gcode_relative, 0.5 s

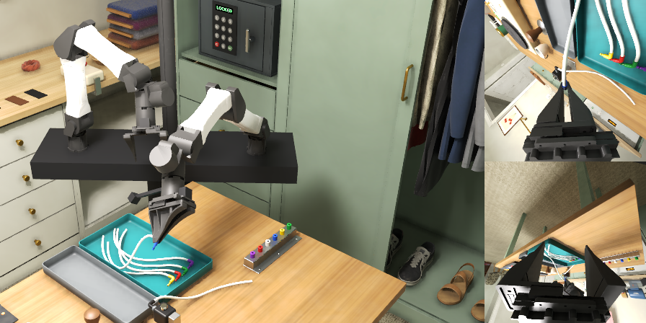R 265 -33 123, 51 6 -86, -8 100 3, 75. L 681 40 137, 82 2 -58, -50 52 -69, 8. Camera 1878 222 1056, -86 1 -50, 0 100 2

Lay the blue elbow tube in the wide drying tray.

T2 G91 G1 X15.6 Y19.6 Z-78.3 A1.3 B5.3 C-1.1 S3.0
